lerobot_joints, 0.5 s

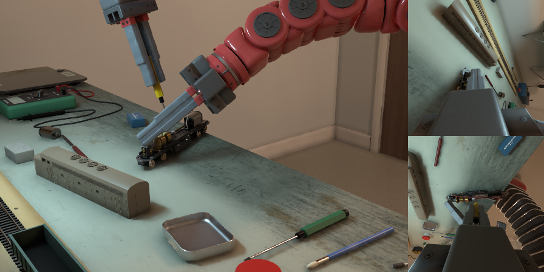R joints 50 33 -23 -8 22 -25 59, 595 -258 967, -15 27 -95, -94 -32 6, 10. L joints -28 9 -10 15 -48 -13 110, 653 -186 899, 79 -22 -57, 44 -45 78, 0. Torso joints 829. Camera 991 447 1140, -54 -78 -32, -82 58 -3
{"right_j1.pos": 49.7, "right_j2.pos": 32.7, "right_j3.pos": -23.0, "right_j4.pos": -8.3, "right_j5.pos": 21.9, "right_j6.pos": -24.6, "right_j7.pos": 59.0, "right_grip.pos": 12, "left_j1.pos": -28.5, "left_j2.pos": 8.8, "left_j3.pos": -9.6, "left_j4.pos": 14.8, "left_j5.pos": -47.6, "left_j6.pos": -12.7, "left_j7.pos": 109.8, "left_grip.pos": 0, "t1.pos": 829.5}

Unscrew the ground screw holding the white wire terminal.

{"right_j1.pos": 49.6, "right_j2.pos": 32.5, "right_j3.pos": -23.1, "right_j4.pos": -8.5, "right_j5.pos": 21.5, "right_j6.pos": -24.1, "right_j7.pos": 59.1, "right_grip.pos": 1, "left_j1.pos": -28.4, "left_j2.pos": 8.9, "left_j3.pos": -9.6, "left_j4.pos": 14.7, "left_j5.pos": -47.6, "left_j6.pos": -12.7, "left_j7.pos": 109.8, "left_grip.pos": 0, "t1.pos": 828.7}
